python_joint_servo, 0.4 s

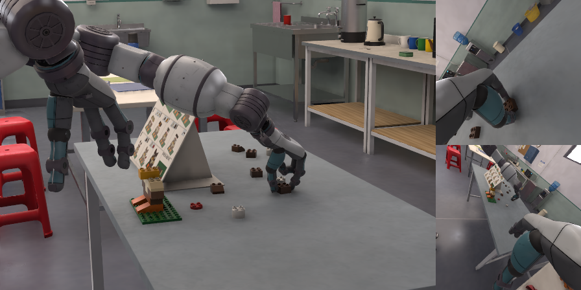R joints -16 58 61 123 -78 90 142, 386 -539 295, 1 0 -100, 66 75 0, 119, tips 21 -14 152, 30 130 154, 6 130 155. L joints 97 20 -99 56 44 -60 58, 962 172 22, -4 26 -96, -99 -14 0, 15, tips 22 -34 154, 23 -84 155, 9 -54 92. Torso joints 496. Base. Camera 295 -1567 554, 26 94 -22, 96 -27 -2
right.servo_j([-0.286, 1.013, 1.066, 2.139, -1.363, 1.567, 2.481])
right.gripper.move(0.119)
right.move_thumb(0.021, -0.014, 0.152)
right.move_index(0.030, 0.130, 0.154)
right.move_middle(0.006, 0.130, 0.155)
left.servo_j([1.689, 0.354, -1.725, 0.981, 0.774, -1.042, 1.019])
left.gripper.move(0.015)
left.move_thumb(0.022, -0.034, 0.154)
left.move_index(0.023, -0.084, 0.155)
left.move_middle(0.009, -0.054, 0.092)
torso.move(0.496)
base.move(0.000, 0.000, 0.000)

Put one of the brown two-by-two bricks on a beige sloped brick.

right.servo_j([-0.286, 1.012, 1.067, 2.139, -1.363, 1.568, 2.480])
left.servo_j([1.699, 0.365, -1.720, 1.004, 0.776, -1.058, 1.018])
left.gripper.move(0.000)
left.move_thumb(0.023, -0.056, 0.147)
left.move_index(0.026, -0.061, 0.148)
left.move_middle(0.009, -0.054, 0.089)
